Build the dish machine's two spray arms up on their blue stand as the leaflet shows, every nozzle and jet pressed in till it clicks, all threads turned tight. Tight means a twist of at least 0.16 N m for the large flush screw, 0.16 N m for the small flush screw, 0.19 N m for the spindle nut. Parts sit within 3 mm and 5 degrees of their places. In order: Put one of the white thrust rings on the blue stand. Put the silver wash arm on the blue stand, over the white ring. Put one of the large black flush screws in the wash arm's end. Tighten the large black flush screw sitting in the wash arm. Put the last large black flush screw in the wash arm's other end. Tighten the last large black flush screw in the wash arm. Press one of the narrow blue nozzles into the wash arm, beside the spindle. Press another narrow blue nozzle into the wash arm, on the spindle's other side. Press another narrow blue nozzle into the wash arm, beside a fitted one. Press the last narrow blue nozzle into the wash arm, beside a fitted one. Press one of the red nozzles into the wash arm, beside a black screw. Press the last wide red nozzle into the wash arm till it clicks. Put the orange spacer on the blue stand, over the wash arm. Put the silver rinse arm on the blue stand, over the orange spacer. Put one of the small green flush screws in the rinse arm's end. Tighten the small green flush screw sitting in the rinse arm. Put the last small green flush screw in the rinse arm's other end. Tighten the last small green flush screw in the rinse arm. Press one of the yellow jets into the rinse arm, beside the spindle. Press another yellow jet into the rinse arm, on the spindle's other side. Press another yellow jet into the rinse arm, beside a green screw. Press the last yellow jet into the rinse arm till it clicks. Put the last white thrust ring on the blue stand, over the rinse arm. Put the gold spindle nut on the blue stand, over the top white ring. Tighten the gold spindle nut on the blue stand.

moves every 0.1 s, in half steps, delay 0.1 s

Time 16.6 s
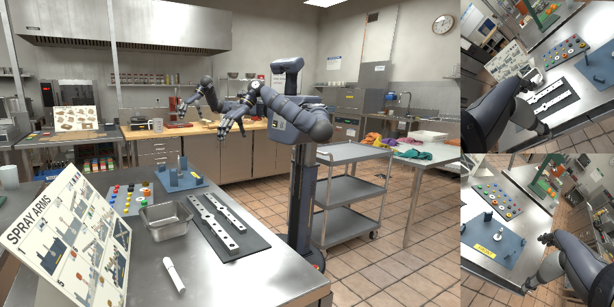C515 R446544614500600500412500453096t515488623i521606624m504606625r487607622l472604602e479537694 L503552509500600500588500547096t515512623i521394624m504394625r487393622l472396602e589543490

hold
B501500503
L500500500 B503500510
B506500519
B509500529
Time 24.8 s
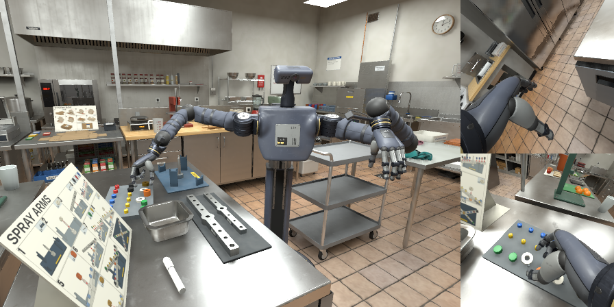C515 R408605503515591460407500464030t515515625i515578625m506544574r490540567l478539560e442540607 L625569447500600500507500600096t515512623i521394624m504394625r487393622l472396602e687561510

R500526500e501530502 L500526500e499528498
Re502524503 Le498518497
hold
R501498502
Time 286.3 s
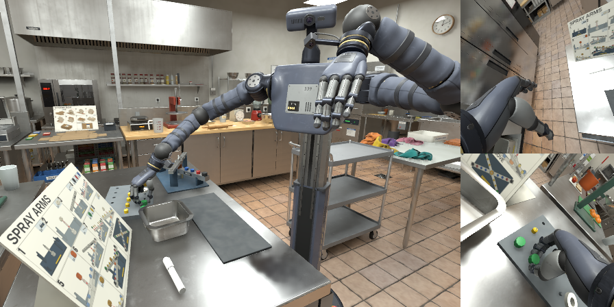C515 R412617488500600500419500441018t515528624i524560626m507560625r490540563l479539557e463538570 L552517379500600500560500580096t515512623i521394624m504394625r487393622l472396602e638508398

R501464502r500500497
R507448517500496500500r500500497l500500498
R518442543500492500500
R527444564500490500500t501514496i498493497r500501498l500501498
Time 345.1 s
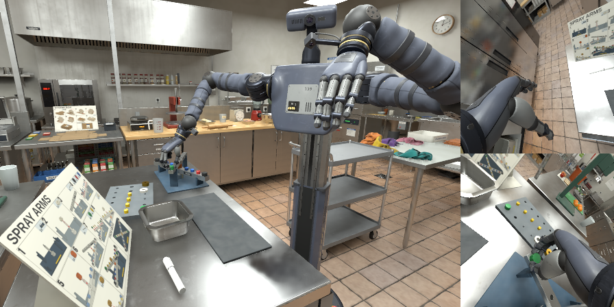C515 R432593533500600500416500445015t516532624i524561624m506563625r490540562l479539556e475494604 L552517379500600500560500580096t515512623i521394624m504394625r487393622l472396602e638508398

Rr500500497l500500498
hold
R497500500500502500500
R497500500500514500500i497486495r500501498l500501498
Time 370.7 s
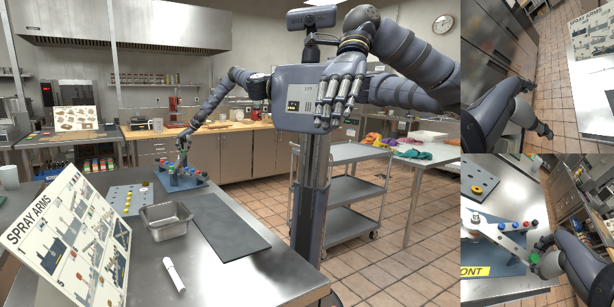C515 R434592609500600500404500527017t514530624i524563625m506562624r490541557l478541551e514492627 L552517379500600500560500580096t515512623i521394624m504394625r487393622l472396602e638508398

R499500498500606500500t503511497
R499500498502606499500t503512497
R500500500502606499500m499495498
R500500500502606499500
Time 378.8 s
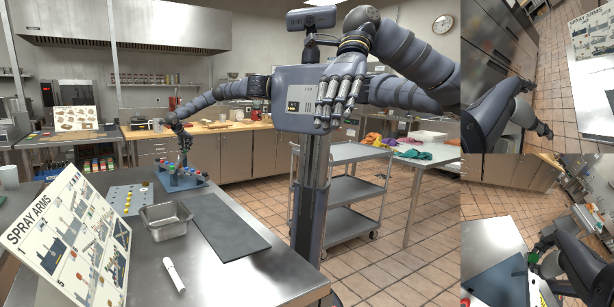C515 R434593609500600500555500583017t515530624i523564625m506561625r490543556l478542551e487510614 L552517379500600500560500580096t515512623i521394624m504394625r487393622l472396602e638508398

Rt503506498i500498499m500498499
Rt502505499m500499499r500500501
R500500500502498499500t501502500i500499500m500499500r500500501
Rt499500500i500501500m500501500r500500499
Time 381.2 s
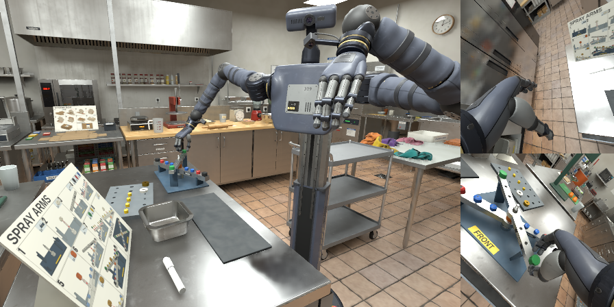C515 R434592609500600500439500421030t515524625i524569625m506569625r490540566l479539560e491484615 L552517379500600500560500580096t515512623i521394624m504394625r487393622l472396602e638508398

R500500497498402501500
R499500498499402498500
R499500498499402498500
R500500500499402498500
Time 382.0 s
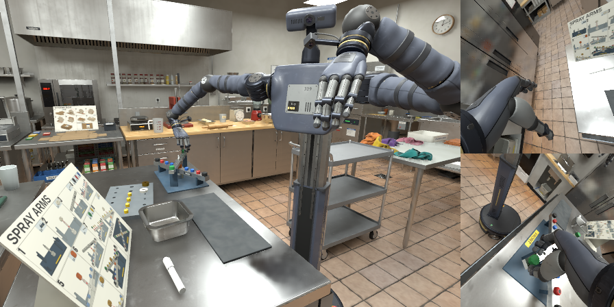C515 R434592609500600500572500430030t515524625i524569625m506569625r490540566l479539560e472499602 L552517379500600500560500580096t515512623i521394624m504394625r487393622l472396602e638508398

R500500497500498500500
hold
R500500500t500504500i500498500m500497500
Rt500506500i500496500m500496500
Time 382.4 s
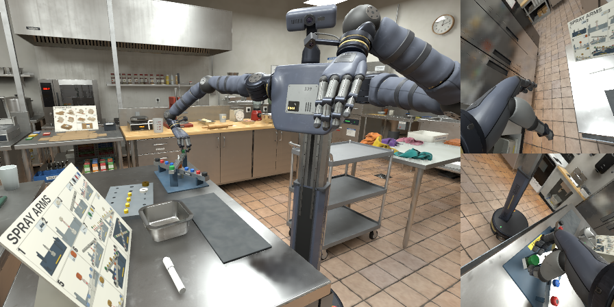C515 R434592609500600500575500433030t515524625i524569625m506569625r490540566l479539560e472499602 L552517379500600500560500580096t515512623i521394624m504394625r487393622l472396602e638508398

R499502498500502500500m500496500
R499502498500504500500t500500499i500496500m500496500
R499500498500506500500t500503499i500501500m501500500
R500500500500508500500t501511497i499497499m500497499r500501498l500501499
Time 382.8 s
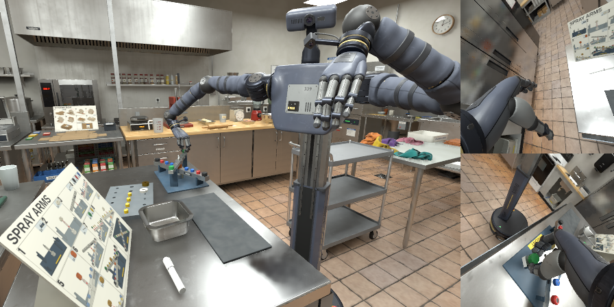C515 R434592609500600500573500431022t515527624i524565625m506564625r490540566l479539560e472499601 L552517379500600500560500580096t515512623i521394624m504394625r487393622l472396602e638508398

R500500500500512500500t502521494i499493498m500493497r500500497l500500497
R502500499500542500500t503530489i498487496m499488495l501500497
R502498496500578500500t503527489r500500497l501500497e529476528
R503498498500594500500t503525490r500500497l501501497
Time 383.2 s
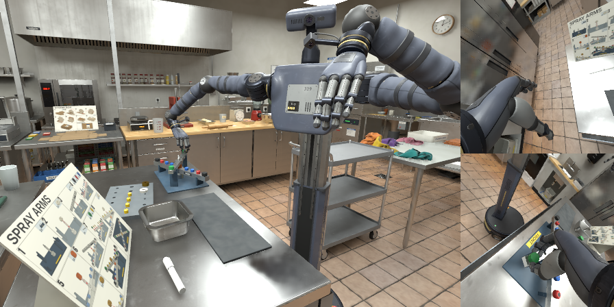C515 R434593609500600500555500416016t514532624i523564625m506562624r490540564l479539557e475497604 L552517379500600500560500580096t515512623i521394624m504394625r487393622l472396602e638508398

R503498498498598501500t503523492m500491497
R502498496500600500500t503521493i499490497m500492497r500500497l500500498e555458540
R499498496500600500500t504519493i499491497m500493497r500500497l500500498
R499498496500598500500t504517495i499493498m500495498l500500498
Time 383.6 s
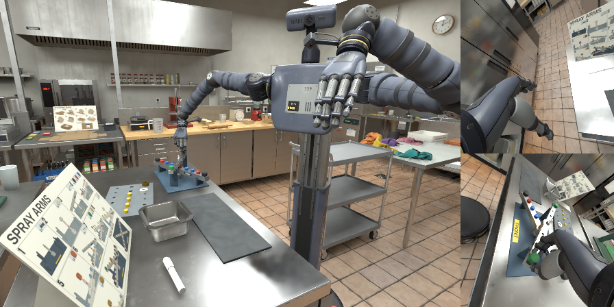C515 R434593609501600500475501403016t514531624i524564625m506562624r491540560l479539554e485488613 L552517379500600500560500580096t515512623i521394624m504394625r487393622l472396602e638508398

R499498496500598500500t504515495i499494498m500496498r499501497l500501498
R498498494498598501500t503514496i499494499m500497499
R498498494500598503500t503513496i499495499
R498498494501600502500r500501499l500501499
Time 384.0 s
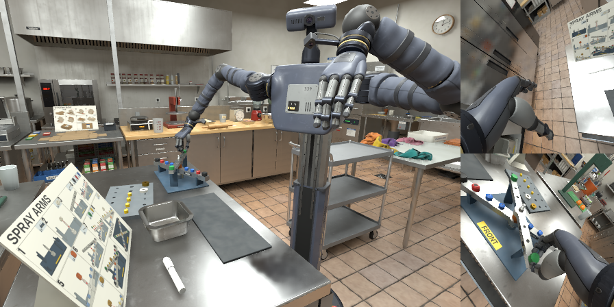C515 R434593609500600500417500445017t514531624i524564625m506562624r490541557l479540552e497481618 L552517379500600500560500580096t515512623i521394624m504394625r487393622l472396602e638508398

R499498496500600500500r500502499
R498500497500598500500m500497499l500501499e581552539
R498500497500598500500t504513497
R498500497500598500500
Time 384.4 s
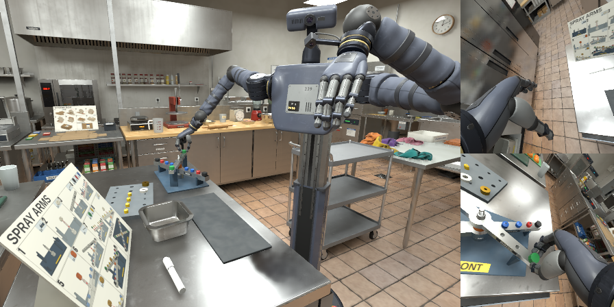C515 R434593609501600500401501516017t514531624i524564625m506562625r490542556l478542551e513490626 L553517379500600500560500580096t515512623i521394624m504394625r487393622l472396602e638508398

R496500498500594500500
R496498498502560499500
R495498496503522500500t504512497m500498499
Rt504511497
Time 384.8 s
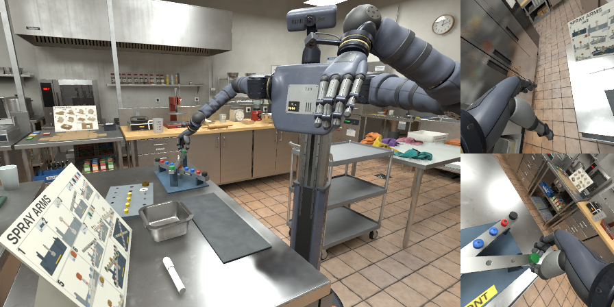C515 R434593609501600500418500558017t514531624i524564625m506562625r490542556l478542551e513500627 L552517379500600500560500580096t515512623i521394624m504394625r487393622l472396602e638508398

Ri499496499
R496500498500500500500t504513496i499495498m500497498
R496500498500506500500t505523491i498489496m500492496r500500501l500500501
R495500496500514500500t506533485i498484494m500487494
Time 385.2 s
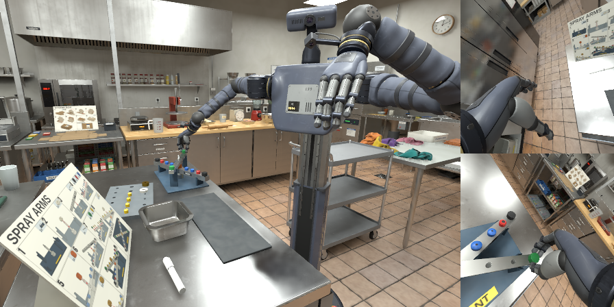C515 R434593609501600500420500559017t514531624i524564625m506562624r490542556l478542551e513500627 L552517379500600500560500580096t515512623i521394624m504394625r487393622l472396602e638508398

R493498497500524500500i498483494
R493498497498534501500t507533485m499486494r500501499
R493500497498540501500i497483494l501500499
R493500497501542502500
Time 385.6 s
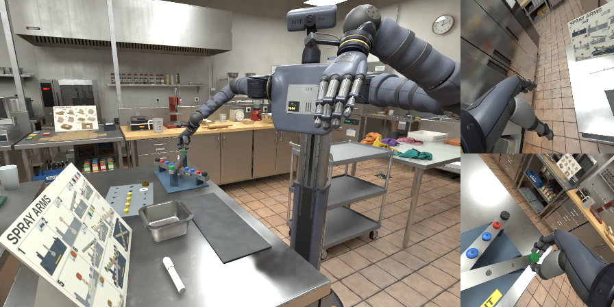C515 R434593609501600499436501577015t513533624i525563625m505562624r490543556l478542551e509503626 L552517379500600500560500580096t515512623i521394624m504394625r487393622l472396602e638508398

R494500499503542500500
R494500499500542500500
R494498499500542500500
R496498501500542500500t512532485m501486494e472522488
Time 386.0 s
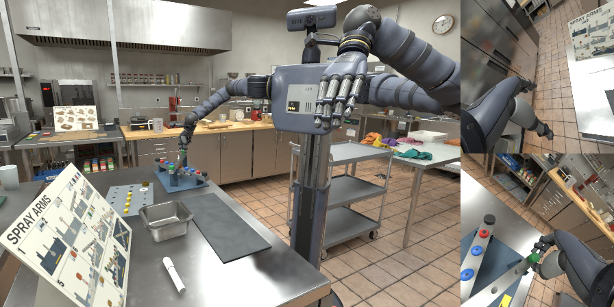C515 R434593609500600500459500591014t510533623i524563625m505562624r490543556l479542551e503506624 L552517379500600500560500580096t515512623i521394624m504394625r487393622l472396602e638508398

R496500501500542500500
R496500501500542500500
R494498499500542500500t515532485i496484494m500485493
R496498501500542500500
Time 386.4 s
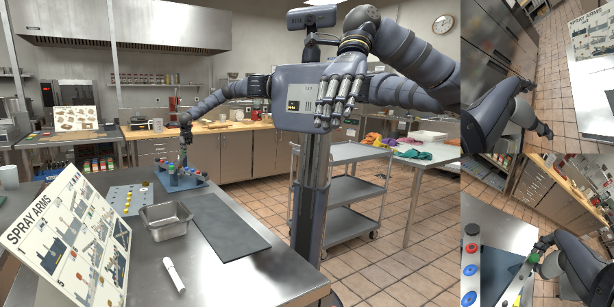C515 R434593609501600500492500600014t508533623i525562625m506563625r490543556l479542551e497509621 L552517379500600500560500580096t515512623i521394624m504394625r487393622l472396602e638508398

R496500501500542500500t517532485
R497500500500542500500
R497498500500528500500t520533485
hold
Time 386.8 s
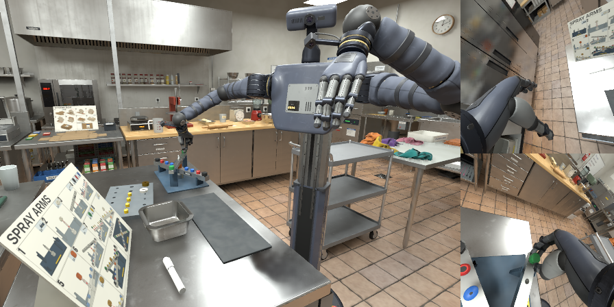C515 R433593609501600500517500599014t507534623i525561624m507563625r490543556l479542551e492510618 L552517379500600500560500580096t515512623i521394624m504394625r487393622l472396602e638508398

Rt521533484m498484492
hold
Rt515527489i497487495m499486494
R497500500498504501500t508511497i498495498m501495498
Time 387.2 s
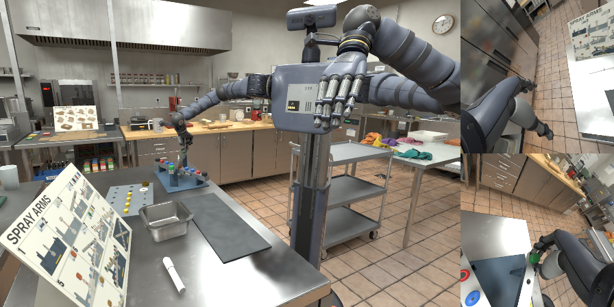C515 R433593609501600500518500598013t508534623i525561625m505563624r490543556l479542551e492510618 L552517379500600500560500580096t515512623i521394624m504394625r487393622l472396602e638508398

R497500500498506501500t500499500i500501500m502501500
Rt500498500i500502500m501502500
R497500500500504500500t500497500i500503500m501503500
R497500500500504500500t501496500i500503500m500504500
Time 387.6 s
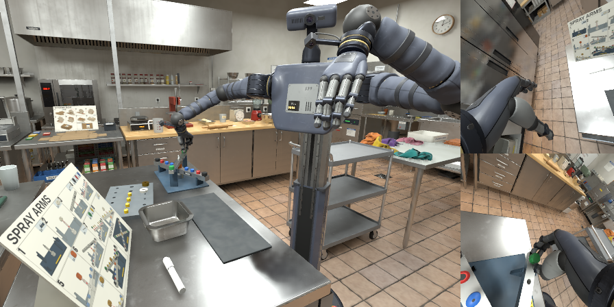C515 R433593609500600500522500598019t506531623i525564625m507566625r490543556l479542551e492510617 L552517379500600500560500580096t515512623i521394624m504394625r487393622l472396602e638508398

R500498500500504500500t505492500i499506500m500506500r500500503l500499501
R500498500t506494501i499504500m499506500r500500504l500498505
R500498500500502500500t506496501m499503500r500498504l500499504
R500484500500500500500t504499501m500499500r500498506l500500505
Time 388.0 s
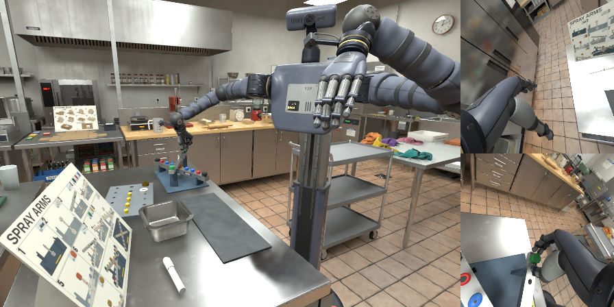C515 R433593609500600500523500597031t511524623i524569625m507572625r490543559l478540553e491511617 L552517379500600500560500580096t515512623i521394624m504394625r487393622l472396602e638508398

R500466500500496500500i500500501r500498505l501499504e516504509
R503454500500494500500r500499504l501499504
R503452500500494500500
R501468502r500500502
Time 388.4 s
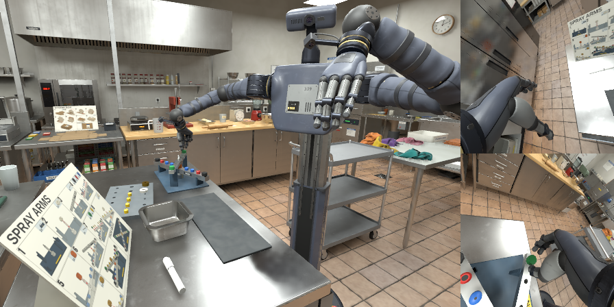C515 R433585609500600500521500598031t514524624i524569626m507570625r490541565l479539558e495510620 L552517379500600500560500580096t515512623i521394624m504394625r487393622l472396602e638508398

Rl500500501
Rt501500500
R499500498
hold
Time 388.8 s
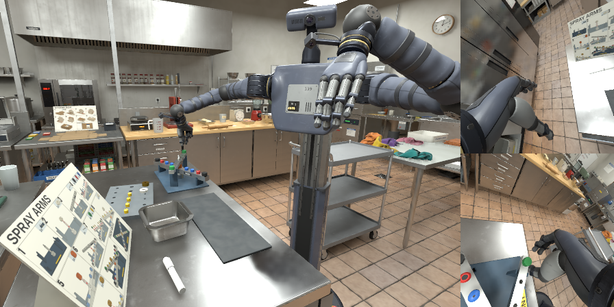C515 R433582609501600500520500598031t515524624i524569626m507570625r490541566l479539560e495510620 L552517379500600500560500580096t515512623i521394624m504394625r487393622l472396602e638508398

Rt500497501i499505501m499496499
Rt500487502i498516502m498485489
Rt500474501i497528500m499474469
Rt500470498i493528498m500477458
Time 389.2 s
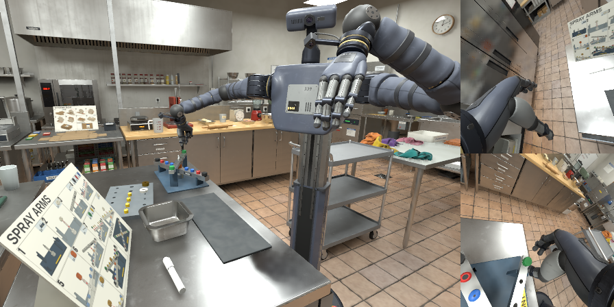C515 R433582609500600500520500598042t515512626i522584628m505554613r490541566l479539560e495510620 L552517379500600500560500580096t515512623i521394624m504394625r487393622l472396602e638508398

Rt500475497i494521496m501491466
Ri494511497m501500480
Rm500500491
Ri499503499m500499495
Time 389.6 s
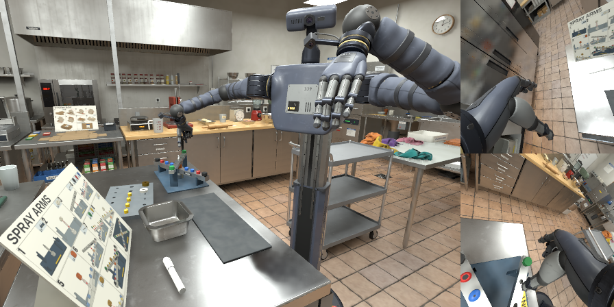C515 R433582609501600500520500598071t515488623i516603625m506545578r490541566l479539560e495510620 L552517379500600500560500580096t515512623i521394624m504394625r487393622l472396602e638508398

hold
Rt500505501i500498500
R493500483500494500500t500515502i500490502
R483500461500486500500t500517501i500488501
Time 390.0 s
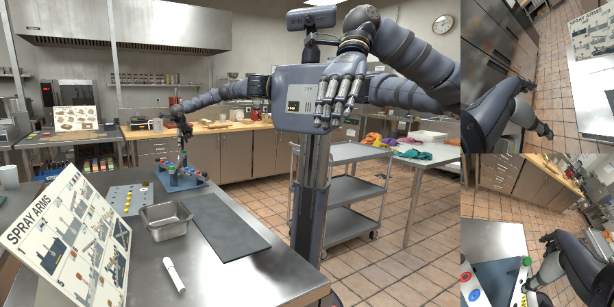C515 R433582609501600500519500598069t515490623i515603624m506544574r490541566l479539560e495510619 L552517379500600500560500580096t515512623i521394624m504394625r487393622l472396602e638508398

R475500440500476500500t500514501i500485501
R468500422500470500500t500511500i500488500
R463500411500466500500t500513500i500488500e453496472
R461500410500466500500t500513500i500489500e450496467
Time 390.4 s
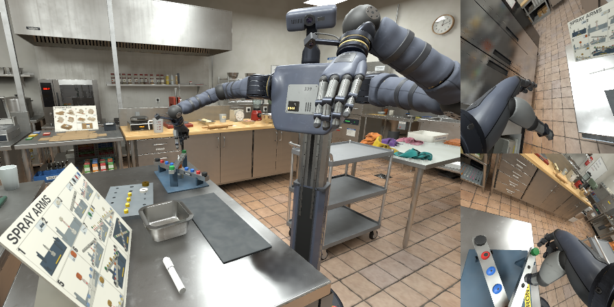C515 R426582591501600500497500600039t515510625i515585625m506544574r490541566l479539560e486508614 L552517379500600500560500580096t515512623i521394624m504394625r487393622l472396602e638508398

R461500410500464500500t500511500i500488500e445490460
R461500410500464500500t500509500i500488500e446488457
R461500410498466501500t500501500i500495500e448490453
R462500407498466501500t501509498i501489498m500500499r500500499l500500499e452492453
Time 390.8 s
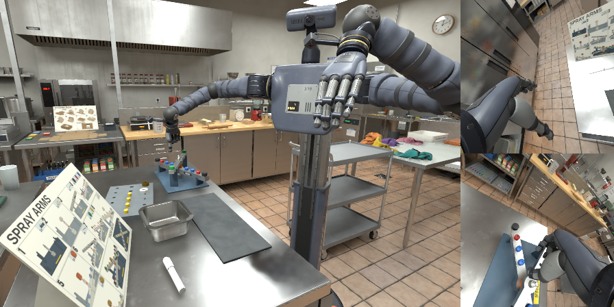C515 R419582574501600500473500596022t515521625i515572626m506543574r490541566l479539560e474506604 L552517379500600500560500580096t515512623i521394624m504394625r487393622l472396602e638508398

R462500407500464500500t500503500i500496500m501500500r500499500l501500500
R461502410500464500500t500504500m500500501l501500500
R461510410498464501500t500508498i500492498m500500499r500500499l500500499
R461520410498464501500t500501500i499500500m499500500r500500499l500500499
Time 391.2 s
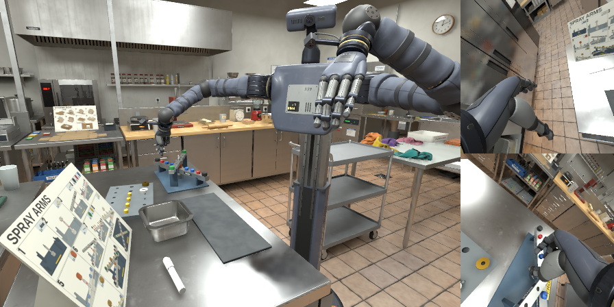C515 R411583551501600500446500584013t515527624i516566625m506543574r490540566l479539559e464504592 L552517379500600500560500580096t515512623i521394624m504394625r487393622l472396602e638508398

R463530411500466500500t500499500r499500500l500500501
R463536411500466500500m500500501r500500501l500500501
R464544413498466501500
R466550416498468501500i500501500
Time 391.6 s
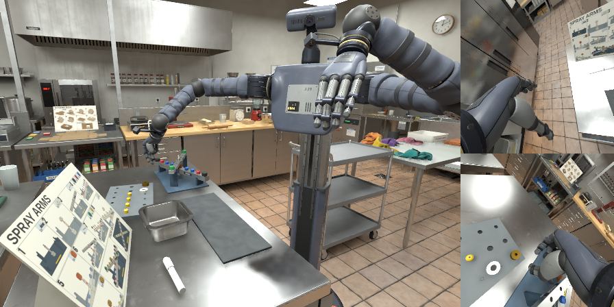C515 R404590533501600501428500569014t515526624i515567625m506543574r490540566l479539560e456504575 L552517379500600500560500580096t515512623i521394624m504394625r487393622l472396602e638508398

R465552419498468501500
R467550421498470501500
R471544430498474501500
R474536442500478503500e492518442
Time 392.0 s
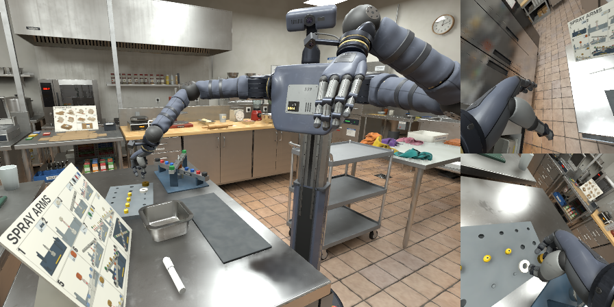C515 R397602515501600500414501551015t515526624i515567625m506543574r490540566l479539560e453509559 L552517379500600500560500580096t515512623i521394624m504394625r487393622l472396602e638508398

R483522465500484503500e494508460
R494508487e499504488
Re500502500
hold
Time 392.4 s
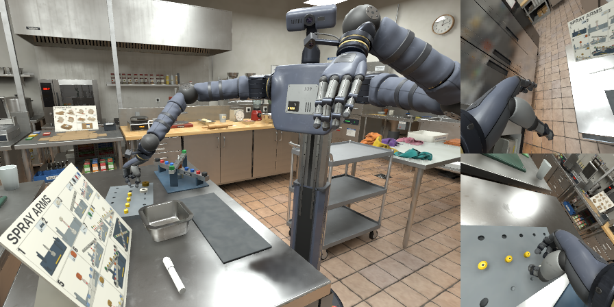C515 R395606508500600500409500542015t515526624i515567625m506543574r490540566l479539560e452511554 L552517379500600500560500580096t515512623i521394624m504394625r487393622l472396602e638508398

hold
hold
R488512504
R477524506
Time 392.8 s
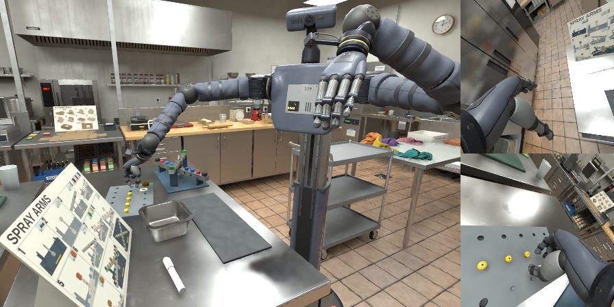C515 R394606509500600500409500543015t515526624i515567625m506543574r490540566l479539560e452511553 L552517379500600500560500580096t515512623i521394624m504394625r487393622l472396602e638508398

R476534504
R481538504
R490534502
R498526501
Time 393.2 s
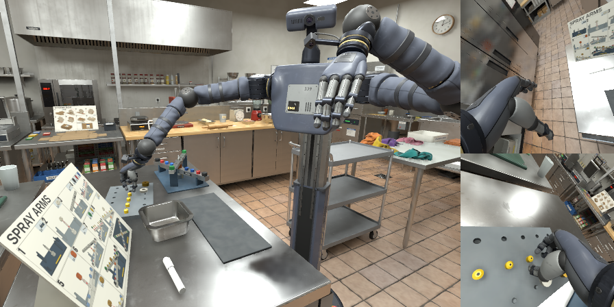C515 R389614510500600500409500543015t515526624i515568625m506543574r490540566l479539560e453516548 L552517379500600500560500580096t515512623i521394624m504394625r487393622l472396602e638508398

R502514499
R501504502
hold
hold
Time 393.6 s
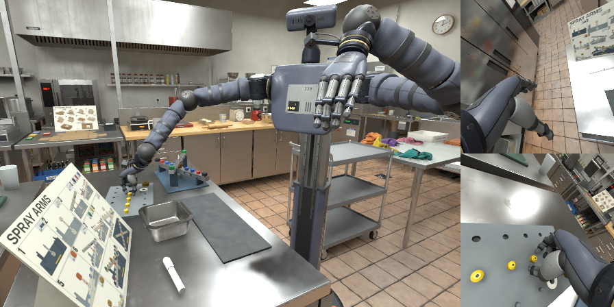C515 R390616510500600500410500543015t515526624i515567625m506543574r490540566l479539560e453518547 L552517379500600500560500580096t515512623i521394624m504394625r487393622l472396602e638508398

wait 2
R499500498t500505500i500496500
hold
R500500497i500496500
Rt500504500i500495500
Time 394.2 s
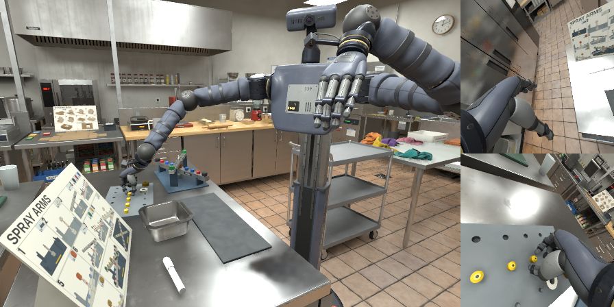C515 R389616509500600500410500543009t515530624i515564625m506543574r490540566l479539560e453518547 L552517379500600500560500580096t515512623i521394624m504394625r487393622l472396602e638508398

Rt500503500
Rt500503500i501495500
Rt500504500i501495500
Rt500502499i501496499
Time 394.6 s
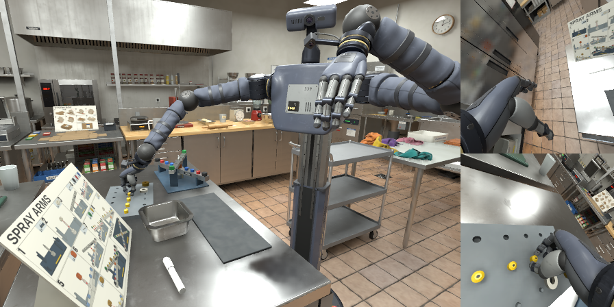C515 R389616509500600500410500543005t515532624i516561626m506543574r490540566l479539560e453518547 L552517379500600500560500580096t515512623i521394624m504394625r487393622l472396602e638508398

Rt501508498i501492497m500500498r500500498l500500498
Rt501513496i502487495m500500497r500500497l501500497
Rt501514495
Rt501515495i502487495m500500497r500500497l501501497
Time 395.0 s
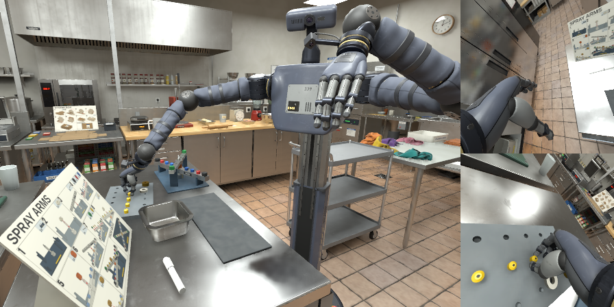C515 R389616509500600500410500543003t515533624i516559625m506543572r490540564l479539557e453518547 L552517379500600500560500580096t515512623i521394624m504394625r487393622l472396602e638508398

Rm500500497r500500497
Rt502514496m500500497l500500498
R501498502m500500497r500500497l500500498
hold
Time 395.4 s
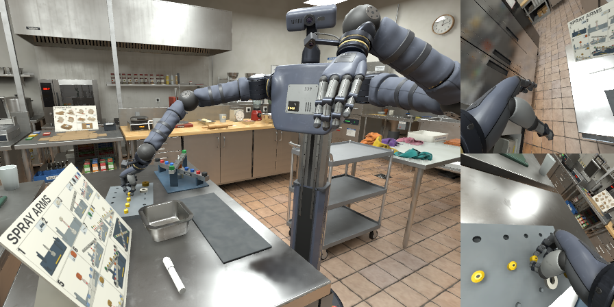C515 R389616509500600500410500543003t515534624i516559625m506544569r491540561l479540555e453518547 L552517379500600500560500580096t515512623i521394624m504394625r487393622l472396602e638508398

Ri502487496m500500497r500500497l500501498
hold
Rm500500497r499501498l500501498
hold
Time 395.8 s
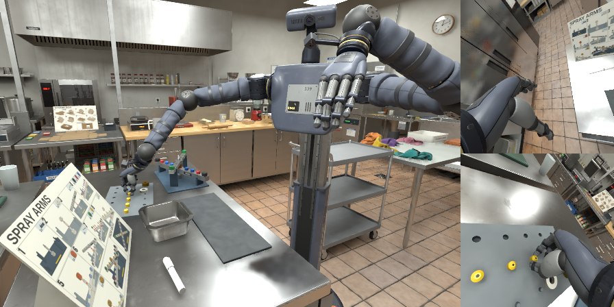C515 R389616509500600500410500543003t515534624i516559626m506544565r490540558l479541552e453518547 L552517379500600500560500580096t515512623i521394624m504394625r487393622l472396602e638508398

R501486502
R501462502i502486495m500501498r500501499l500501499
R515446514500498500500e496458539
R536442534500492500500e503452574
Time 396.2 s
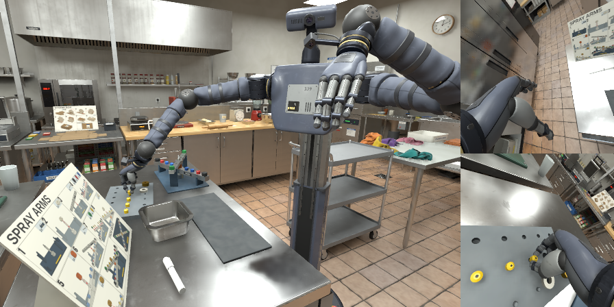C515 R390611510500600500409500542003t515534624i516559626m506544563r490541557l478542551e452513552 L552517379500600500560500580096t515512623i521394624m504394625r487393622l472396602e638508398

R553444551500488500500r500502499e513458598
R560446561499488498500
R562448564500488497500
R562448561502486499500
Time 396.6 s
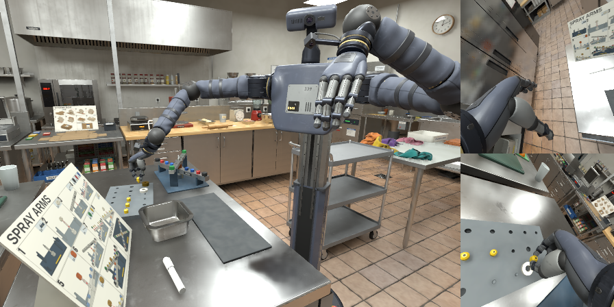C515 R401599521500600500406500535003t515534624i516559626m506545563r490543556l478542551e457505576 L552517379500600500560500580096t515512623i521394624m504394625r487393622l472396602e638508398

R564452560500486500500
R566458563499486498500
R567464568499484498500
R569472571502484499500
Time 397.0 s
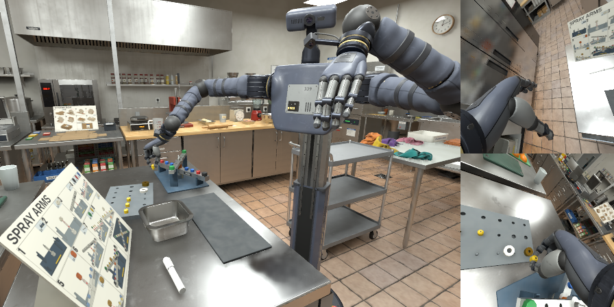C515 R414588535500600500403500525003t515534624i516559626m506545563r490543556l478542551e470504599 L552517379500600500560500580096t515512623i521394624m504394625r487393622l472396602e638508398

R571482570502486499500e591510585
R570490568500486500500
R564496560499486498500
R554498553500488500500
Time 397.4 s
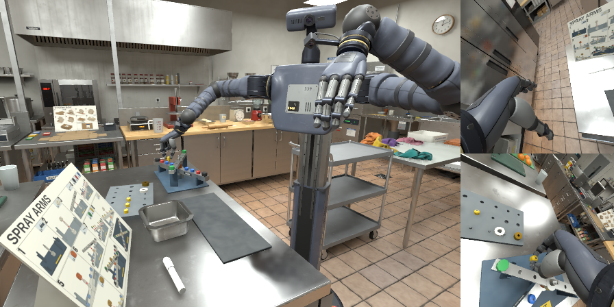C515 R431585553500600500401500512003t515534624i516559626m506545563r490543556l478542551e490505617 L552517379500600500560500580096t515512623i521394624m504394625r487393622l472396602e638508398

R537500535500492500500
R516500516
hold
Rt503513496
